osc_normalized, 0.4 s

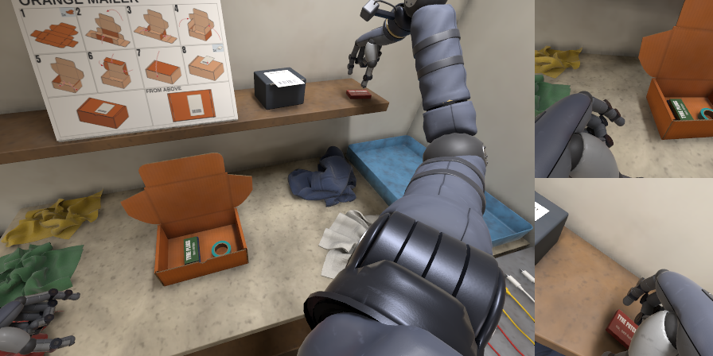R 367 -728 1248, 10 -3 -99, 82 -56 10, 42, tips 15 8 124, 15 86 125, 6 44 74, -10 40 66, -22 39 60. L 490 80 972, -26 -64 -72, -93 37 0, 47, tips 15 -4 125, 16 -88 126, 6 -44 74, -10 -41 66, -22 -39 60. Base. Head -48 42. Camera 106 -63 1468, 50 -55 -67, -74 -67 0

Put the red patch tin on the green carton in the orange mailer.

[0.026, -0.314, -0.021, 0.081, 0.136, -0.242, 0.12, 0.000, 0.000, 0.000, 0.000, 0.000, 0.000, 0.000, 0.000, 0.000, 0.000, 0.000, 0.000, 0.000, 0.000, 0.000, 0.000, 0.000, 0.000, 0.000, 0.000, 0.000, 0.02, 0.000, 0.000, 0.000, 0.000, 0.000, 0.000, 0.000, 0.000, 0.000, 0.000, 0.000, 0.000, 0.000, 0.000, 0.000, 0.000, 0.000, 0.000, 0.000, 0.000]
